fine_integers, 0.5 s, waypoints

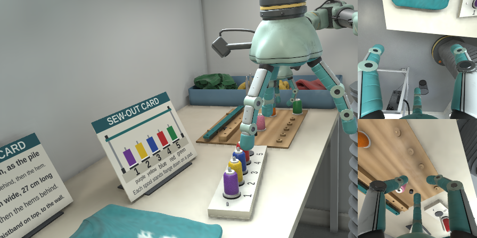R 262 -477 118, 0 0 -100, 15 99 0, 46, tips 0 -31 147, 26 15 146, -27 15 147. L 554 318 322, 0 0 -100, 0 -100 0, 142, tips 0 82 147, 71 -41 147, -71 -41 147. Camera 753 822 506, -9 -95 -29, -99 12 -11
26175,-47728,11768,2375,31286,38,4568,0,-3110,14651,2642,1533,14613,-2690,1515,14678,55360,31807,32160,31410,19,-25,14210,0,8201,14657,7109,-4105,14653,-7108,-4106,14653

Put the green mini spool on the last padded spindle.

12746,-63779,9256,3304,31218,95,4593,0,-3036,14663,2680,1573,14622,-2737,1530,14674,55404,31775,32135,31408,37,-33,14210,0,8201,14656,7109,-4105,14653,-7108,-4106,14653
